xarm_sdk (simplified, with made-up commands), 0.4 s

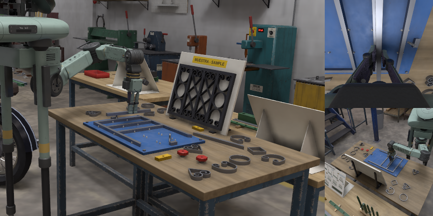R 479 -294 929, -2 2 -100, 25 97 1, 14. Base. Camera -916 -1557 1359, 77 60 -22, 62 -78 4
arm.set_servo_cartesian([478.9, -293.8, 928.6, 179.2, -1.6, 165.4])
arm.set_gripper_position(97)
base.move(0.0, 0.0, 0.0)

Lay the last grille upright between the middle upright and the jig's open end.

arm.set_servo_cartesian([446.3, -410.5, 929.3, 180.0, -1.6, 165.4])
arm.set_gripper_position(0)
